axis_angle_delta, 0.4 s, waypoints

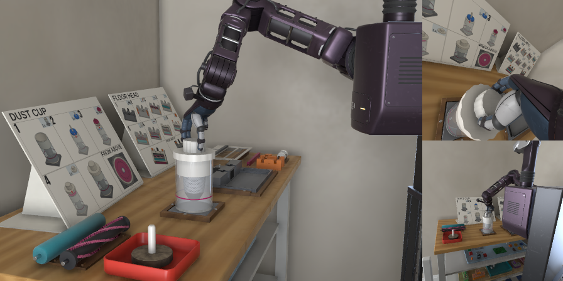R 477 -137 174, 0 1 -100, 51 -86 -1, 49, tips 13 9 104, 21 69 105, 5 70 105, -8 36 47, -18 35 43. Base. Camera 451 968 381, -1 -98 -18, -100 1 0

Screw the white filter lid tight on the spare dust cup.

position: -0.1 -0.1 -0.1; rotation: -0.03 0.00 -1.00 16.3; gripper: 3.4; thumb: 0.2 2.5 -0.4; index: -0.2 -1.3 -0.2; middle: 0.0 -1.4 -0.3; ring: 0.0 0.0 0.0; little: 0.1 -0.1 0.1
base: 0.0 0.0 0.0
